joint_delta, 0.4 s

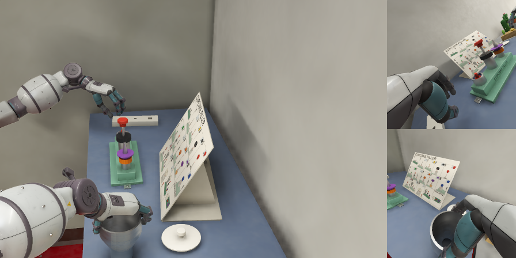R joints 68 78 -79 125 49 -34 64, 557 -263 126, 0 39 -92, 100 9 4, 113, tips 21 -5 153, 34 129 154, 9 127 154. L joints 21 34 23 90 81 -71 -55, 659 518 108, 37 -26 -89, -73 51 -46, 29, tips 22 -33 153, 34 -83 154, 9 -83 154. Torso joints 540. Base. Camera 442 -1226 914, 29 84 -45, 95 -31 3

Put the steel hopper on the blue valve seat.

R563490499526549443496485t500526502i499488504m500486501 L500500500497500500498499t500501500i500499500m500500500 B500500500
